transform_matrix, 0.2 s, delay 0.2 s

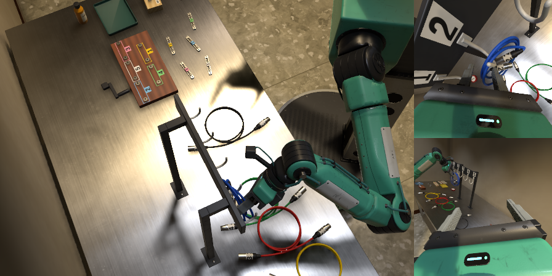R 465 -34 477, 25 96 -12, 89 -18 43, 110. L 335 695 333, 57 40 -72, -21 -77 -60, 43. Camera 297 1075 1505, 12 -43 -90, -98 -18 -4
right matrix: -0.392 0.886 0.249 0.465 0.215 -0.175 0.961 -0.034 0.894 0.430 -0.121 0.477; gripper: 0.110
left matrix: 0.796 -0.215 0.566 0.335 -0.493 -0.773 0.400 0.695 0.351 -0.597 -0.721 0.333; gripper: 0.043

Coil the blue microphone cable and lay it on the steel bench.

right matrix: -0.393 0.885 0.249 0.465 0.214 -0.176 0.961 -0.034 0.894 0.431 -0.120 0.477
left matrix: 0.796 -0.215 0.565 0.335 -0.492 -0.773 0.400 0.695 0.351 -0.597 -0.721 0.332; gripper: 0.003
